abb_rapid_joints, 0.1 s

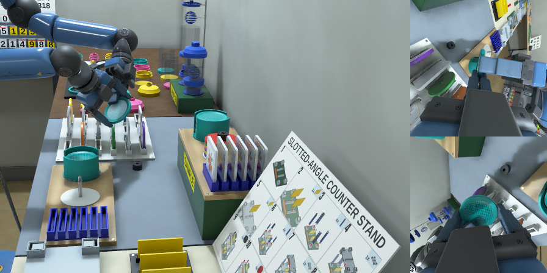R joints 3 -9 103 32 -62 41, 505 -135 155, 55 44 -71, -56 -43 -71, 84. L joints -17 22 63 52 -83 -28, 503 -101 165, -17 -77 -61, -56 -44 71, 8. Torso joints 833. Base. Camera 463 -1539 630, 19 91 -37, 98 -19 5
T_ROB_R: MoveAbsJ [3.4,-8.6,103.0,32.5,-61.8,41.3], vmax, fine, tool0;
T_ROB_R: g_MoveTo 83.8;
T_ROB_L: MoveAbsJ [-17.4,21.9,63.1,52.5,-83.0,-27.7], vmax, fine, tool0;
T_ROB_L: g_MoveTo 7.9;
Set_torso [832.9];
Set_base [0.0,0.0,0.0];

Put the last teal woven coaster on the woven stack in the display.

T_ROB_R: MoveAbsJ [3.4,-8.6,103.2,32.4,-62.0,41.4], vmax, fine, tool0;
T_ROB_R: g_MoveTo 73.6;
T_ROB_L: g_MoveTo 21.9;
